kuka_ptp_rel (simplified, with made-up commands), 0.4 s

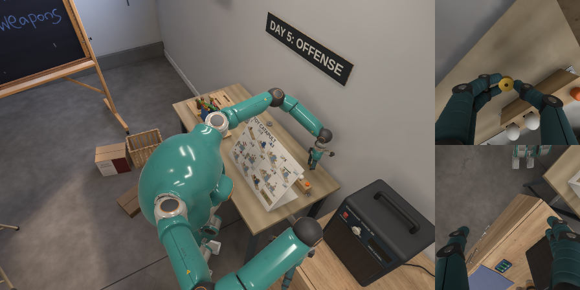R joints 110 73 -66 98 111 -106 -36, 453 -239 339, 0 0 -100, 0 100 0, 126, tips 0 -75 146, 12 74 147, -12 74 147. L joints 96 74 -102 77 -73 66 -68, 531 410 64, 0 0 -100, 4 -100 0, 17, tips 0 17 145, 12 -17 146, -12 -16 146. Torso joints 463. Base. Camera 332 -566 1204, -22 63 -75, 95 33 -1

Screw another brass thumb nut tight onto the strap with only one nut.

R: PTP_REL {A1 -0.01, A2 0.05, A3 0.02, A4 0.06, A5 0.02, A6 0.01, A7 0.02}
L: PTP_REL {A1 1.49, A2 9.95, A3 -1.10, A4 10.09, A5 -1.58, A6 0.03, A7 15.86}
L: GRIP(1.7)
